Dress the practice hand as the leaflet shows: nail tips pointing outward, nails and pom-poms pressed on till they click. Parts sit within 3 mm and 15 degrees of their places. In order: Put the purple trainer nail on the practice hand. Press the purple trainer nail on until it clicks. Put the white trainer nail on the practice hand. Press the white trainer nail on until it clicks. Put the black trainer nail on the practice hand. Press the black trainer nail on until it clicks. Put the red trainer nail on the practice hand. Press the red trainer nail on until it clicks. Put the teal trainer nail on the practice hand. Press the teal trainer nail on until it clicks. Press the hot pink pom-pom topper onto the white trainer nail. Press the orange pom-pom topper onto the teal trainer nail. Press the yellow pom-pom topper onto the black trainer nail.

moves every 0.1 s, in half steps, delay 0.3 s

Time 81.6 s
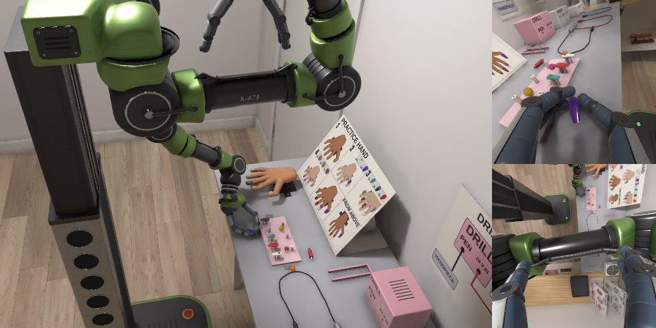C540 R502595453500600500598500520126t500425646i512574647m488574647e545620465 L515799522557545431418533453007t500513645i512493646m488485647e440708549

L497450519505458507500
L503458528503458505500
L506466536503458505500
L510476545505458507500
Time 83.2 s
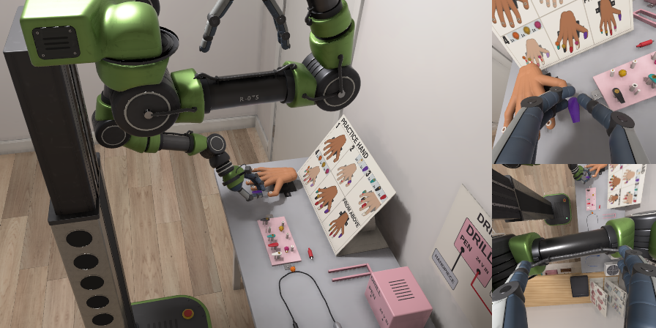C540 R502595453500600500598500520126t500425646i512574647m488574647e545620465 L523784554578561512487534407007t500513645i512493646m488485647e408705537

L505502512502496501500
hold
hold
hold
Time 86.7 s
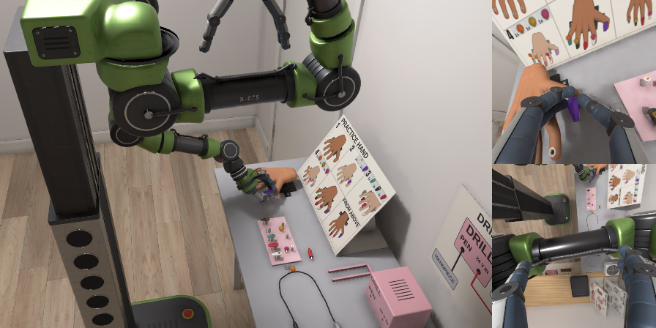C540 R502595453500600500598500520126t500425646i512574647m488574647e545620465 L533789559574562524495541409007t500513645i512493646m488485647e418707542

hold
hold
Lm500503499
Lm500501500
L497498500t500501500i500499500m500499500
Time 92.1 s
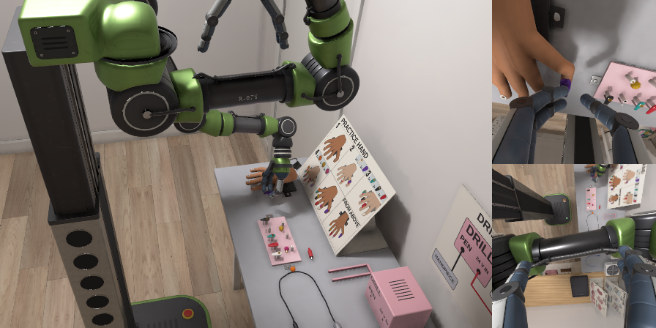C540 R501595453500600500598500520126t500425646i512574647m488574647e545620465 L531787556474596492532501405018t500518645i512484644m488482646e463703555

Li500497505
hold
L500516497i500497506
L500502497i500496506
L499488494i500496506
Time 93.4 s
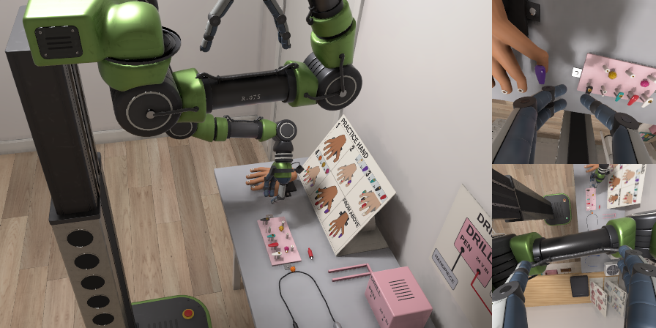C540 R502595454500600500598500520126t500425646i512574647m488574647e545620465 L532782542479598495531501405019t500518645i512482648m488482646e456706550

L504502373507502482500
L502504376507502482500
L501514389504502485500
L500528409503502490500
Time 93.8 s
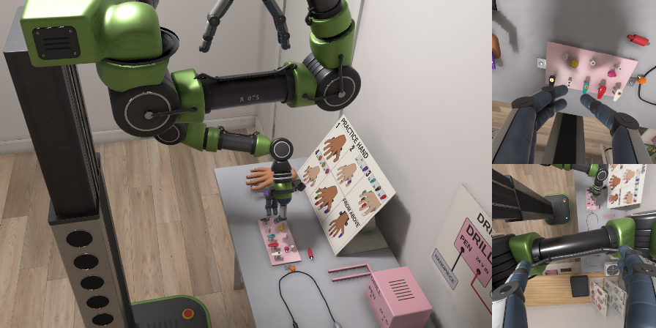C540 R502595453500600500598500520126t500425646i512574647m488574647e545620465 L533782519489599501530504405018t500518645i512483647m488482646e450707545

L501540433501500493500
L501544452501500496500
L500530472
hold
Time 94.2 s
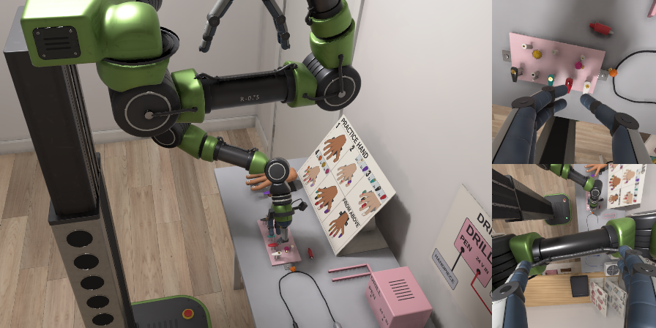C540 R502595453500600500598500520126t500425646i512574647m488574647e545620465 L534785500496600505529505404018t500518645i512483647m488482646e451707541

hold
hold
hold
L497500500
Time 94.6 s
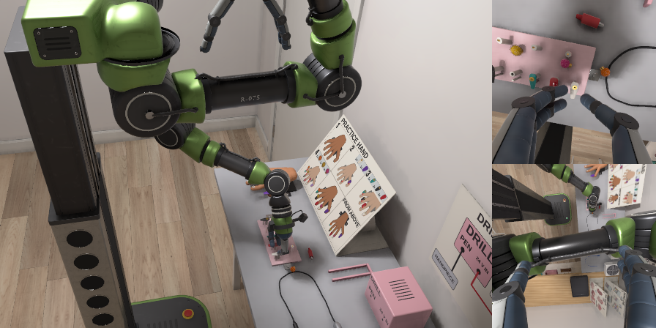C540 R502595453500600500598500520126t500425646i512574647m488574647e545620465 L535790496498600505529505405018t500518645i512483647m488482646e454706538

hold
hold
hold
hold
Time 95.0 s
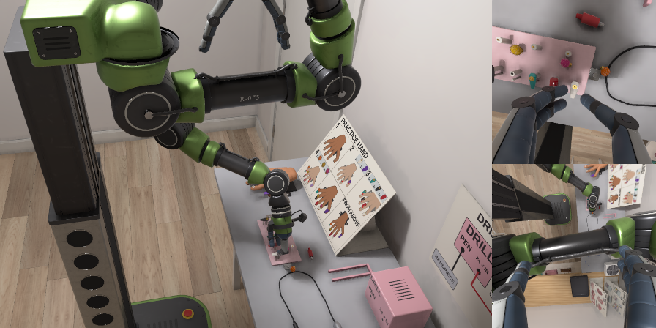C540 R502595453500600500598500520126t500425646i512574647m488574647e545620465 L534790496498600505529505405018t500518645i512483647m488482646e453706538

hold
L499508502
L500518503500500497500
L500526503
L500528503
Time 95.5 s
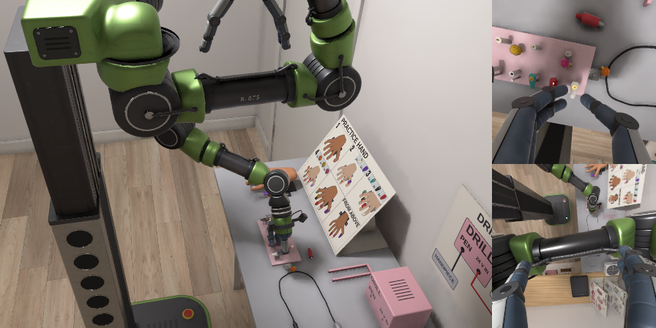C540 R502595453500600500598500520126t500425646i512574647m488574647e545620465 L534790496498600505529505405018t500518645i512483647m488482646e453706538

L499524502
L499518502500498500500
L497510500
L497506500
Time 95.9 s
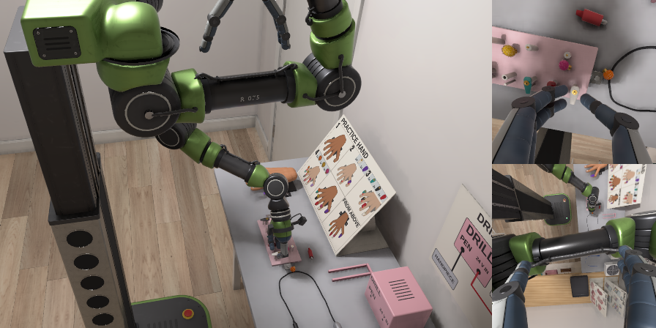C540 R502595453500600500598500520126t500425646i512574647m488574647e545620465 L535796496499600505529505405018t500518645i512483647m488482646e455705538

hold
hold
hold
Lt500496500i500506500m500505500
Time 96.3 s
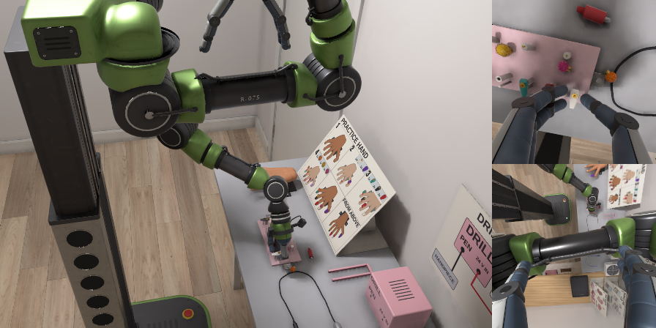C540 R502595453500600500598500520126t500425646i512574647m488574647e545620465 L535797496499600505530505405018t500518645i512483647m488482646e456705538

hold
Lt500496500i500506500m500505500
Lt500496500i500506500m500505500
Lt500499500i500502499m500501500
Lt500496498i500504498m500502499
Lt500494497i500505497m500504498
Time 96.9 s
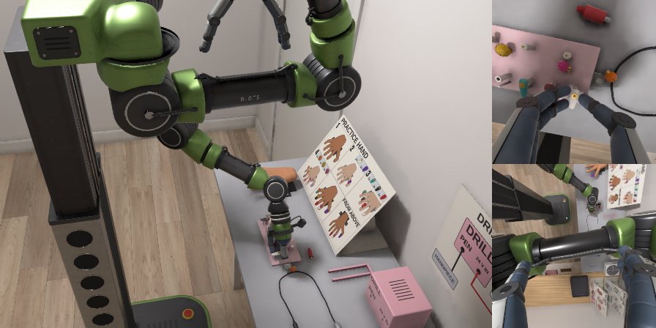C540 R502595453500600500598500520126t500425646i512574647m488574647e545620465 L535797496499600505530505405011t500515645i512487647m488486647e456705538

Li500504498
Li500505498m500505498
hold
Li500506498
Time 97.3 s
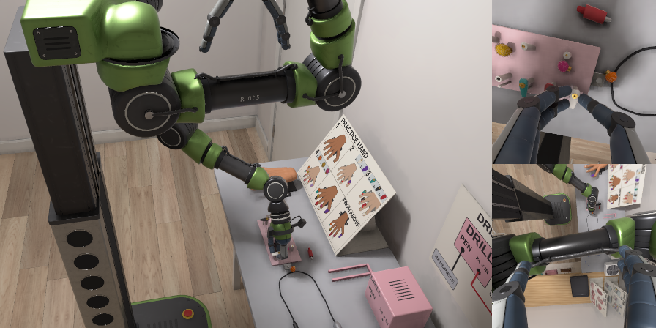C540 R502595453500600500598500520126t500425646i512574647m488574647e545620465 L535797496499600505530505405009t500514645i512488647m488487647e456705538

hold
hold
L497490500
L497478500
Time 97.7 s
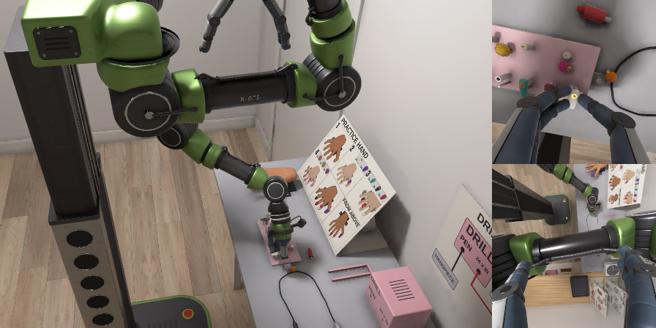C540 R502595453500600500598500520126t500425646i512574647m488574647e545620465 L535797496499600505530505405009t500514645i512488647m488487646e456705538

L497462500
L497448503
L493434518
L486428538
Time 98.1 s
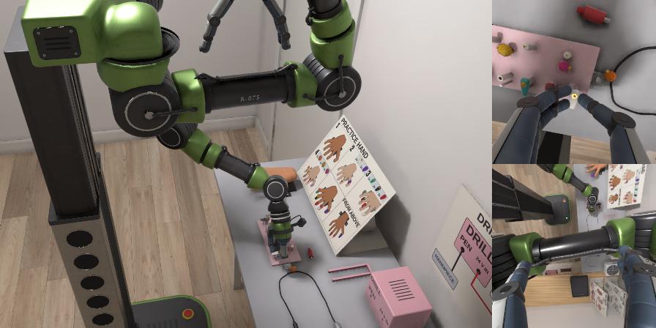C540 R502595453500600500598500520126t500425646i512574647m488574647e545620465 L535796496499600505530505405009t500514645i512488647m488488646e455705538

L478446570
L471470598
L464490615
L463498620500502500500
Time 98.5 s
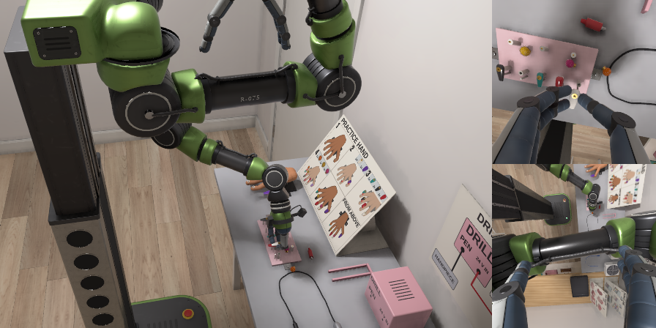C540 R502595453500600500598500520126t500425646i512574647m488574647e545620465 L534785498499600504530505405009t500514645i512488647m488488646e450707540

L463500620
L463500620
L463500620
L463502620
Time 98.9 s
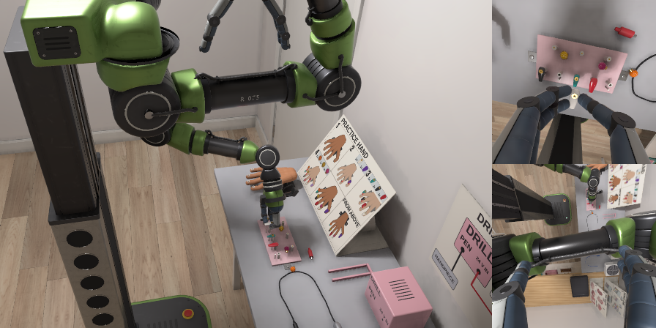C540 R502595453500600500598500520126t500425646i512574647m488574647e545620465 L528782517499600504530504405009t500514645i512488647m488488646e440708545

L463502620
L462502617
L465502611
L468506601
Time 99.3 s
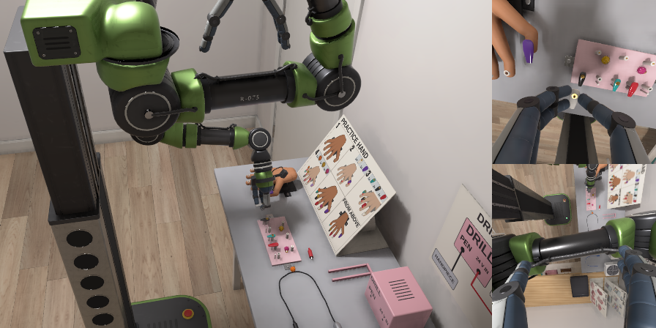C540 R502595453500600500598500520126t500425646i512574647m488574647e545620465 L521782541499600503529504404009t500514645i512488647m488488646e431708546

L475512583
L483518561
L491516536
hold
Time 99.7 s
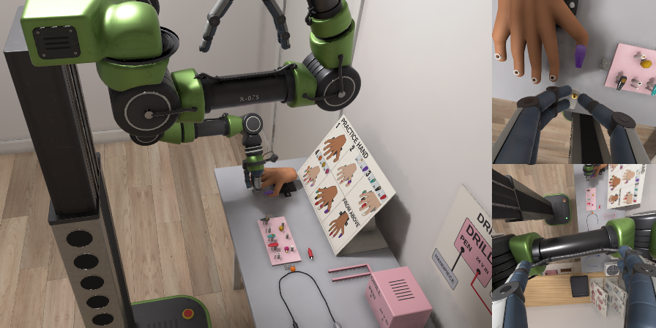C540 R502595453500600500598500520126t500425646i512574647m488574647e545620465 L516782558499600503529503404009t500514645i512488647m488488646e431708545

hold
hold
hold
hold
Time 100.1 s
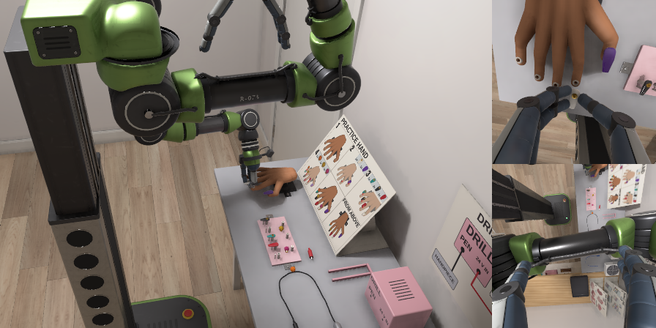C540 R502595454500600500598500520126t500425646i512574647m488574647e545620465 L514785566499600504529504405009t500514645i512488647m488488646e432708546

hold
L504502501502498501500
L510506503
L513510503502496501500
L510512503
L504512501
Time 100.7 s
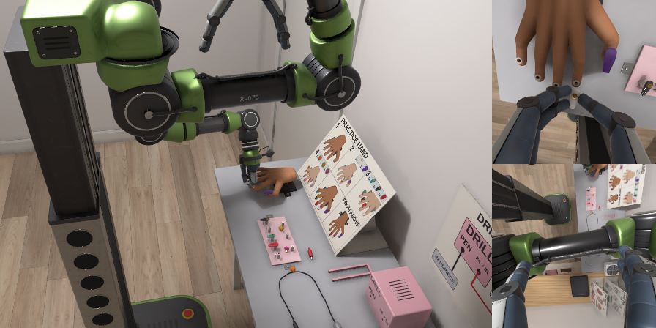C540 R502595453500600500598500520126t500425646i512574647m488574647e545620465 L514785566499600504530505405009t500514645i512488647m488488646e433708546

L502508501
L498508499
L498506499
L498506499
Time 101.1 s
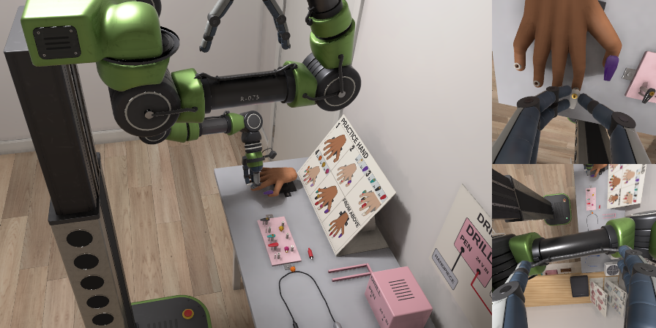C540 R502595453500600500598500520126t500425646i512574647m488574647e545620465 L516787567498600505531505405009t500514645i512488647m488488646e435708547

L498506499
hold
hold
hold
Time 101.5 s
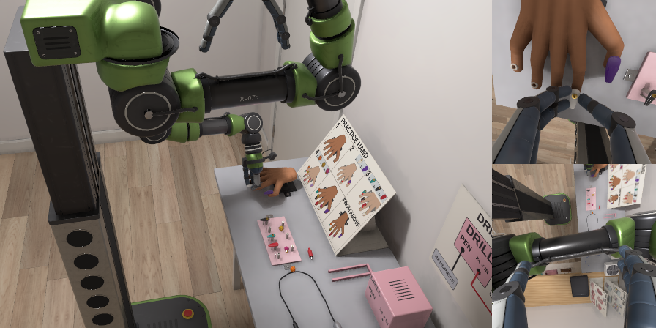C540 R502595453500600500598500520126t500425646i512574647m488574647e545620465 L516789567498600505531505405009t500514645i512488647m488488646e436708547

hold
L497500500
L497504500
hold
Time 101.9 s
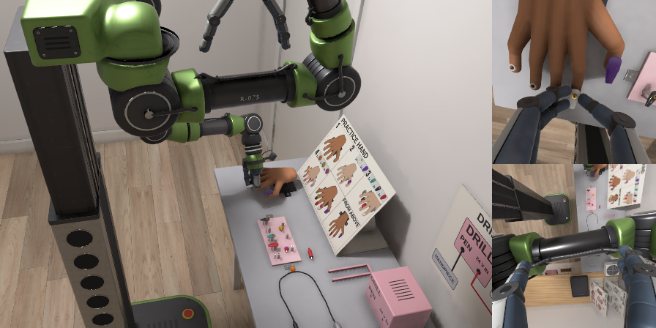C540 R502595453500600500598500520126t500425646i512574647m488574647e545620465 L516790567498600505531505405009t500514645i512488647m488488646e436708547

L497504500
hold
hold
hold
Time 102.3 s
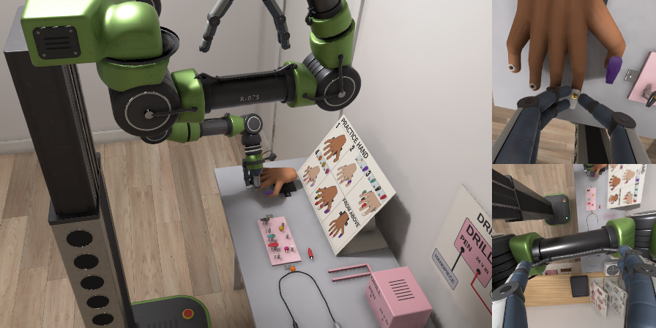C540 R502595453500600500598500520126t500425646i512574647m488574647e545620465 L516790567498600505531505405009t500514645i512489647m488488646e436708547

L498500499
L498498499t500496499i500504499m500503499
Lt500499500i500501500m500501500
Lt500501500i500499500m500499500
Lt500502500i500498500m500498500
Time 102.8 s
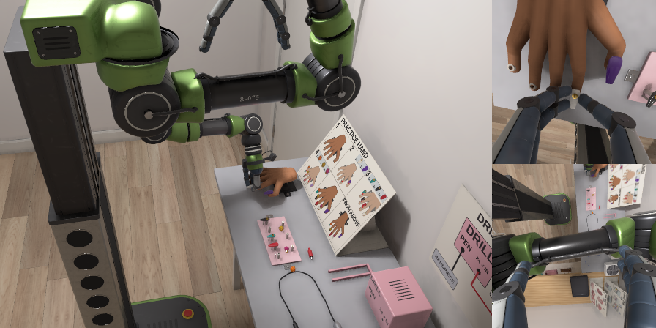C540 R502595453500600500598500520126t500425646i512574647m488574647e545620465 L516790567498600505531505405009t500514645i512489647m488488646e436708547

Lt500502500i500498500m500498500
Lm500498500
hold
L499494502t500499500i500498500
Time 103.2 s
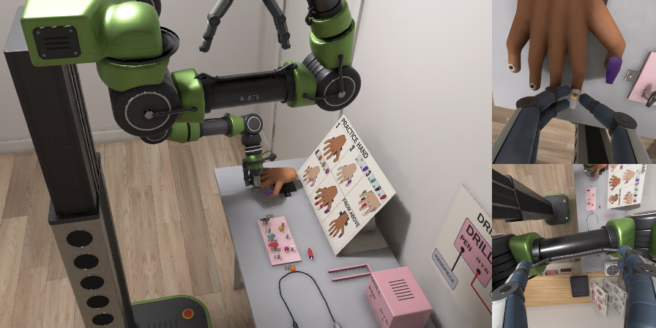C540 R502595453500600500598500520126t500425646i512574647m488574647e545620465 L516790567498600505531505405012t500516645i512487647m488486646e436708547

L500488500t500499500m500499500
L500480500496498505500t500501500i500498500m500499500
L498478499494498511500t500501500m500499500
L500482500
